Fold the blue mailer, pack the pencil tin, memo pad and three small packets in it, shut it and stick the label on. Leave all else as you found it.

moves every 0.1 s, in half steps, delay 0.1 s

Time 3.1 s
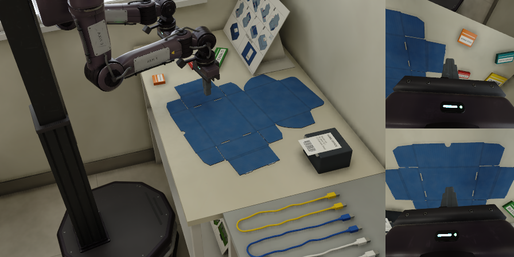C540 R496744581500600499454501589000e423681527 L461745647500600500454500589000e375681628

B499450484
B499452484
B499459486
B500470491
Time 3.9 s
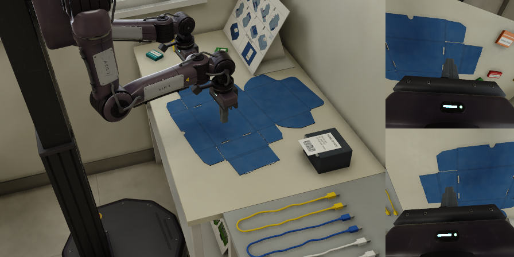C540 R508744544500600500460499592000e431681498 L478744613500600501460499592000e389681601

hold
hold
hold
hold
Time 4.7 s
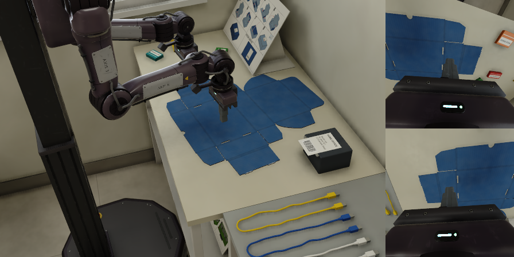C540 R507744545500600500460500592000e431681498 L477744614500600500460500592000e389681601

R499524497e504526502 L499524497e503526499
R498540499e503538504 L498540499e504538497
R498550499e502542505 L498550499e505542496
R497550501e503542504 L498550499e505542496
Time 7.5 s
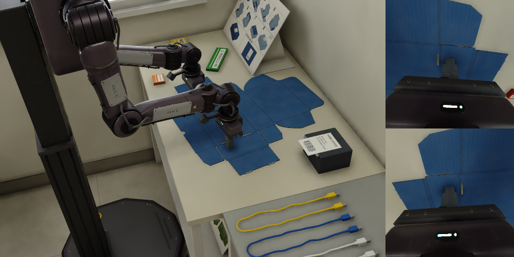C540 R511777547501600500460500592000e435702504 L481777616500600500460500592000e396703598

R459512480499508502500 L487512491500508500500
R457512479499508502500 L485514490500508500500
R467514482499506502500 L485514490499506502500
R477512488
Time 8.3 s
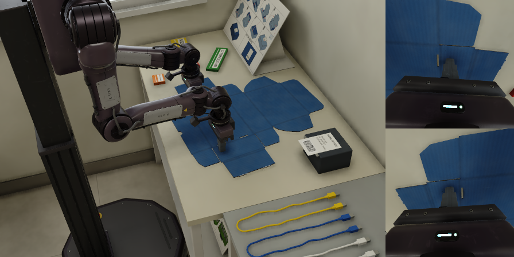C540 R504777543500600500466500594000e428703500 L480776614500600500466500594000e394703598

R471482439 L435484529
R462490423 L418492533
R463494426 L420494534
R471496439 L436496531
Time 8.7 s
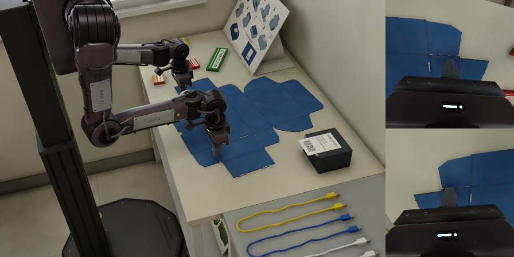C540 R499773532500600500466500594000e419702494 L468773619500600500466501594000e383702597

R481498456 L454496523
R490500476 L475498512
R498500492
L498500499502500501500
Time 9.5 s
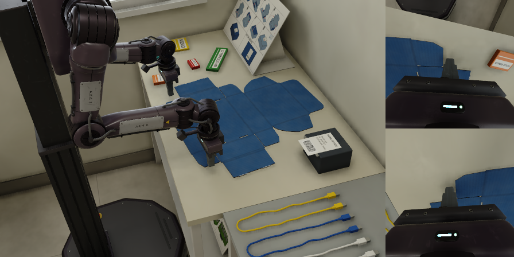C540 R495772522500600500466500594000e412700492 L458772624500600500466500594000e375700594

R510514503500498500500 L498514499500498500500
R519526508500494500500 L499526497500494500500
R513526509 L501526494
R501518507 L503518490
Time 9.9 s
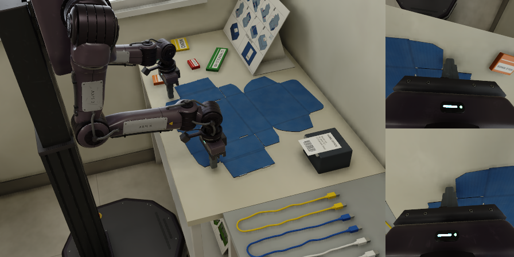C540 R497776523500600500464500593000e414701493 L458776624500600500464500593000e376700594

R494508511 L504508488
R492500514 L504502484
R493490512 L505490487
R497476505 L502478492
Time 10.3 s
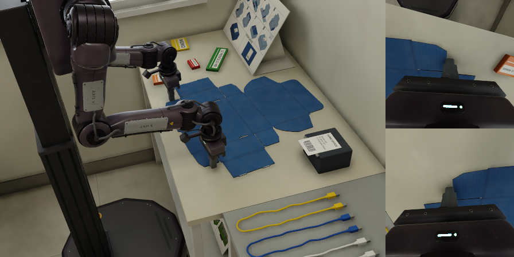C540 R496777525500600500464500593000e415701494 L458777622500600501463499593000e376700594

R494464511 L504464488
R491458513 L504458484
R490458519 L505458478
R490466519 L505464478
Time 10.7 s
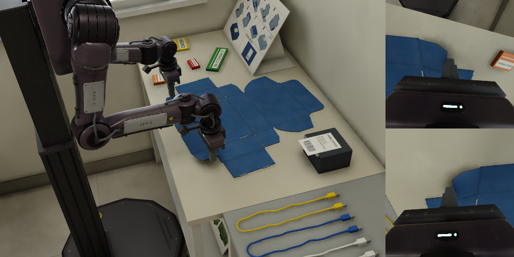C540 R496769527500600499464501593000e415701491 L459770620500600501463499593000e374700597

R497490501 L498488499
R506516480 L491518520
R508544477 L489544521
R504556488501500498500 L493556510499500497500
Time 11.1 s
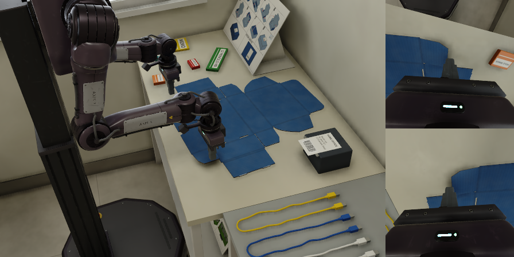C540 R497770525500600500464500593000e415701490 L459770622500600500464500593000e374700597

R498536499503500490500 L497536501503500490500
R497502505507500483500 L501502494507500483500
R491470513508500481500 L503470486508500481500
R488450518508500481500 L505450478508500481500e465488490
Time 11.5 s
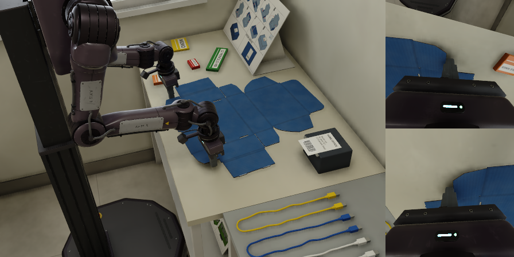C540 R497775525508600503464500593000e411700493 L459775622508600503464500593000e373699591

R486446531509500480500 L511446467509500480500
R483450541509500480500e469486474 L516450458507500479500
R481460549509498480500e477486472 L518460450507500479500
R477476556509498480500e487490470 L521476443506502480500
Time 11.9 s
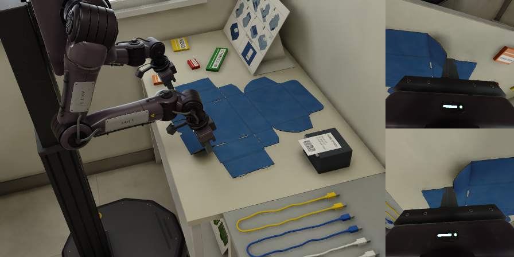C540 R494763532523597509464500593000e403697488 L461763615523597509463500593000e364696591

R473502567506500485500e506500480 L525502432505502487500
R469524574504500493500 L529524425502500492500
R476540562 L524540438
R481550544 L516550454501500498500
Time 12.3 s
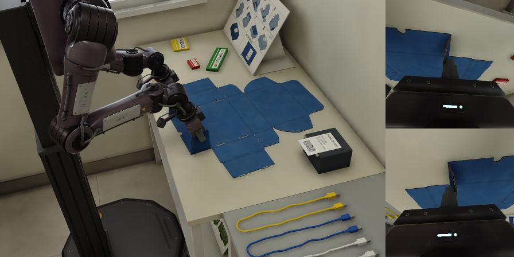C540 R488765546532594512464500593000e404697484 L467765600532594512464500593000e364696594

R488546530 L512548470
R491538518 L506538480
R494522508 L500520491
R497500501 L498500499
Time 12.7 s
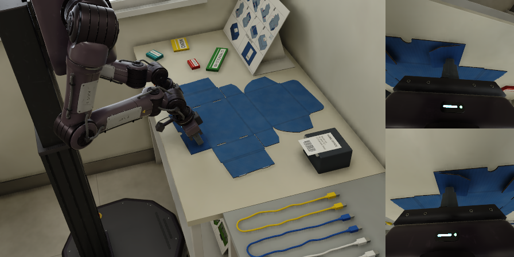C540 R486774552532594512464500593000e405698489 L469774595532594513463500593000e368698591

R507464495497500505500 L501466510496500507500
R523436492496500512500 L510436524493500512500
R542444498495500513500 L530444530495500513500
R560470507495500513500 L547470534496500512500
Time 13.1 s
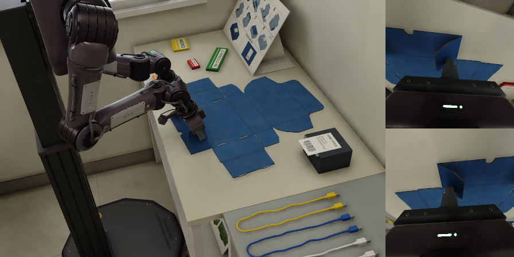C540 R489766551527596511464500593000e408699488 L471766598527596510463500593000e370699593

R582490508494500515500 L567490549495500513500
R600502504493500517500 L577502564493500517500
R608510494493500517500 L577510576492500519500
R608514485493500517500 L569514583492500519500
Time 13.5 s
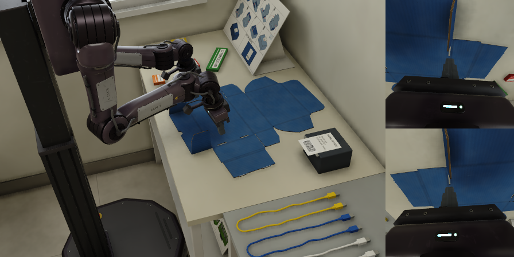C540 R509765552515599506464500593000e425703498 L486765610515599506463500593000e388703597

R605514482493500517500 L566514585493500517500
R606514480493500517500 L565514587494500515500
R605516477496500512500 L563516590496500512500
R600516474498500508500 L557516588496500507500
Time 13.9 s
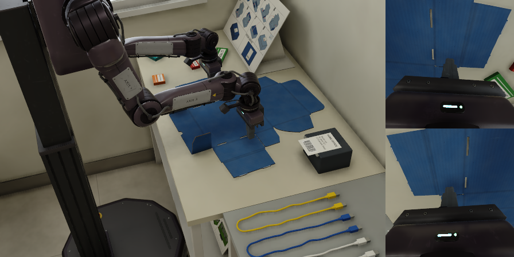C540 R533769548502600501464500593000e448700511 L501769630502600501464500593000e413700602

R578514474 L539514571
R553510474 L520510552
R521506482 L504504527
L497498510
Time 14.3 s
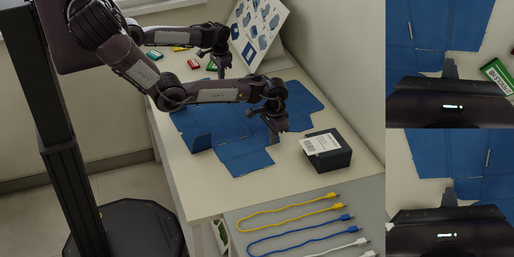C540 R549772543499600500463500593000e466692516 L509772644500600499464500593000e429694609

hold
hold
R501512498 L503514499
R501524498 L508526498500502500500
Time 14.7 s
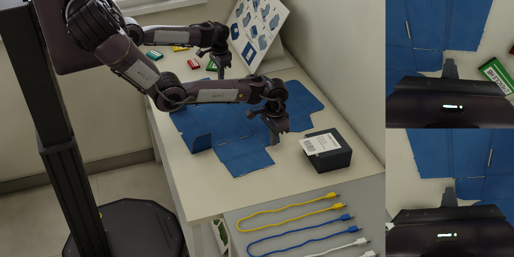C540 R549773543500600500463500593000e467691516 L509773644500600500464500593000e429693610

R499524502500502500500 L506524492
R496516507 L503514490
R493506510 L499506488
R490500510 L501500485
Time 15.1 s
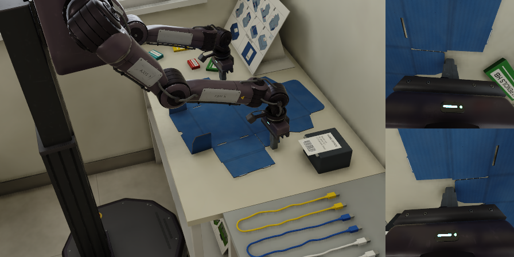C540 R549777544500600500465500593000e469689517 L511777643500600500464500593000e432691611

R493488510 L502490488
R496476507 L502476492
R493464510 L502462488
R490456515 L503458481
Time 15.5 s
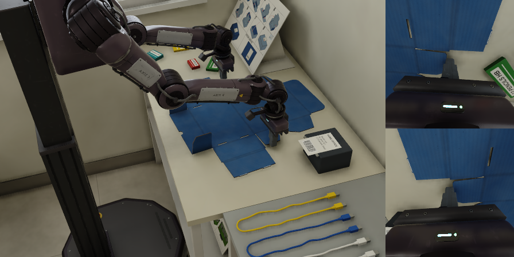C540 R549774545500600499465501594000e468690517 L511774642500600500464500593000e432692610

R487456520 L503456477
R489464521 L505464478
R497490501 L497490496
R504518480 L491516518
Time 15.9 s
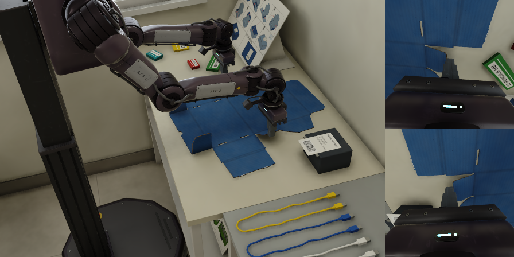C540 R547766548500600499465501593000e465692517 L512766639500600501464499593000e430693609

R506544476 L490544522
R505554487501500498500 L493556512501500498500
R498534499503500490500 L496536500503500490500
R494502506507500483500 L499500493507500483500
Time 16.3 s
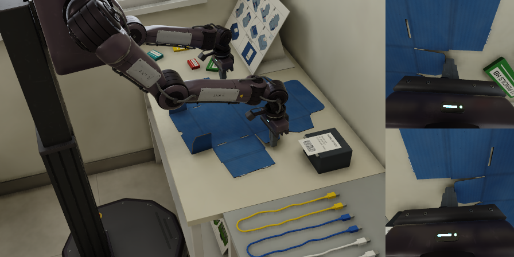C540 R549776544501600500464500593000e468690517 L511776642501600500465500593000e431692610

R489468512508500481500 L500468484508500481500
R488446518508500481500 L503448477508500481500
R484444530509498480500 L511444467506500480500
R484452539507500479500 L515450460507500479500
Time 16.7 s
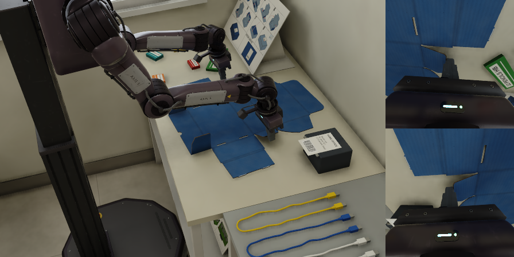C540 R547768548515599506464500593000e457696515 L512769639515599506464500593000e423697605

R482462547507500479500 L518460453507500479500
R478474554509500480500 L520474445509500480500
R473500567508500486500e477502508 L524500434506500485500e486504488
R471522575504500493500e500498504 L527524424502500492500e503498499
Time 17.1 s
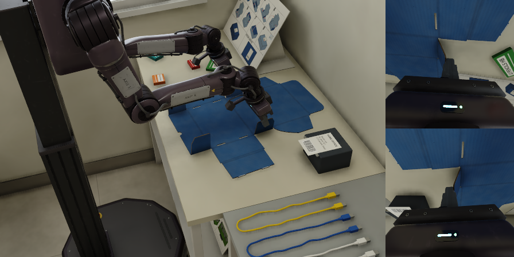C540 R543762558530595511465500594000e447699514 L516762628530595512464500593000e415700598

R476540562e513496505 L524540438e513496505
R484548543e517496507 L517550455e519496503
R488546527e514494508 L509550471e516496504
R491536516e513494505 L504536480e512496507
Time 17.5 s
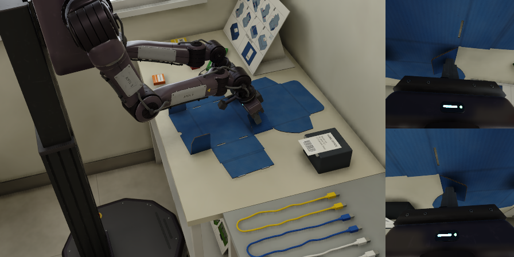C540 R539771571532594512464500593000e448699515 L521771616531594512464500593000e416699599

R494520506e510496503 L499518493e508496506
R496500500500498500500e505498498 L496498498
R495468493500494500500e500504484 L488464505
R492442485497490501500 L476436510500504500500
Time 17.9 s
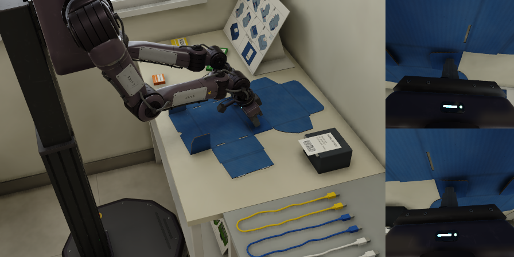C540 R538773572531594512464500593000e449698515 L521773615532594512464500593000e417699600

R481446481494480506500 L460436503504518502500
R467464482491468509540 L445452497508536506540
R457482488487460511540 L429464496510552510540
R446496496486456513540 L418466501511562513540
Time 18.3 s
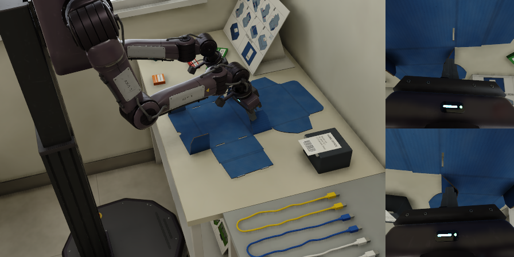C540 R533763568525596512447503585000e446700509 L512761615531595510483495598000e406702603

R443504508488454514540 L413464510513568514540
R446506521488454514540 L412462516513568514540
R449508536486452513540 L416466512513564514540
R453512545486450513540 L422474501512560511540
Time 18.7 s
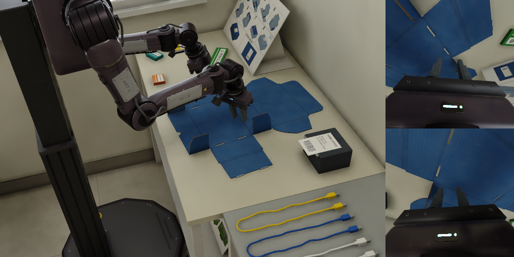C540 R521765571511599509420504561039e445701508 L493753617525597505532487594045e390703605

R458518544486450513540 L425488483512560511540
R465524536489456512539 L425498462511562513529
R477538522493470510500 L425504449513564514500
R484548512494482506500 L426508444513564514500
